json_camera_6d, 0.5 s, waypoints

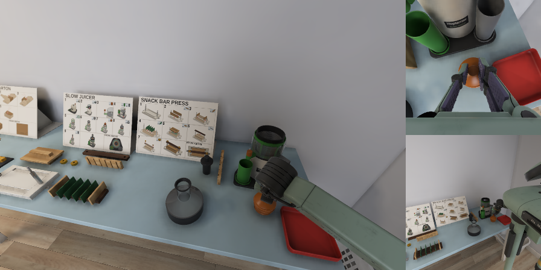R 231 203 589, 27 44 86, 86 29 -42, 21. Base. Camera 605, 0 -82 -58
{"arm": {"position": [0.231, 0.203, 0.589], "rotation": [0.436, -0.848, 0.300, 0.859, 0.294, -0.419], "gripper": 0.021}, "base": [0.000, 0.000, 0.000]}

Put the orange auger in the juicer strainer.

{"arm": {"position": [0.233, 0.042, 0.490], "rotation": [0.451, -0.843, 0.293, 0.849, 0.305, -0.431], "gripper": 0.000}, "base": [0.000, 0.000, 0.000]}
